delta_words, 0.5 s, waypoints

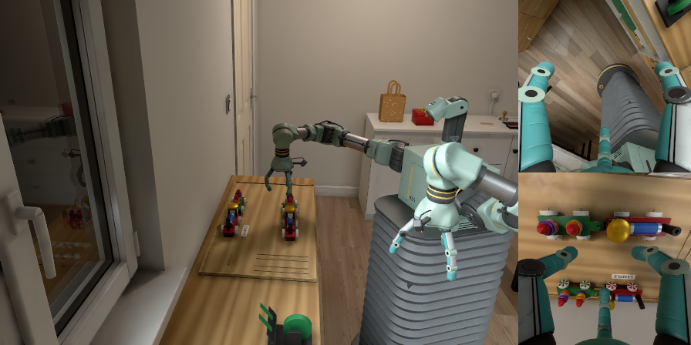R 94 741 1588, 1 100 0, -54 0 -84, 85, tips 0 -50 146, 44 25 147, -43 25 147. L 406 566 836, 0 100 0, -96 0 29, 142, tips 0 82 147, 71 -41 147, -71 -41 147. Base. Camera 1697, 0 39 92, 100 0 0

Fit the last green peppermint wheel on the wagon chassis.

done
